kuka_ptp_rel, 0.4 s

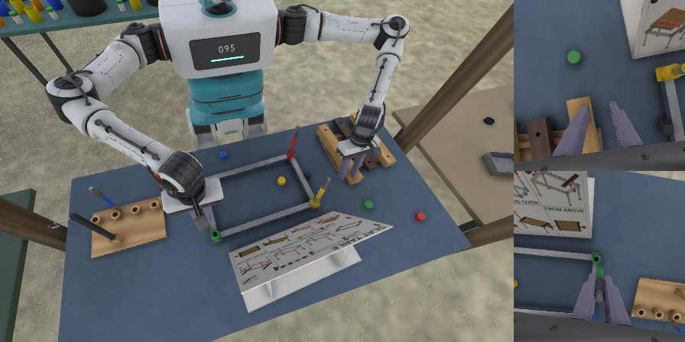R joints 103 26 -103 72 104 -88 42, 553 -161 206, -1 0 -100, 4 -100 0, 15. L joints 98 70 -116 108 78 -63 45, 462 373 71, 20 2 -98, 8 -100 0, 40. Torso joints 387. Base. Camera 806 -91 854, -48 15 -86, 25 97 3

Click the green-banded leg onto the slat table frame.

R: PTP_REL {A1 -0.92, A2 -2.68, A3 0.28, A4 -3.60, A5 -0.17, A6 -0.04, A7 -0.82}
R: GRIP(0.0)
L: PTP_REL {A1 -0.03, A2 0.00, A3 0.00, A4 -0.08, A5 0.04, A6 0.05, A7 -0.08}
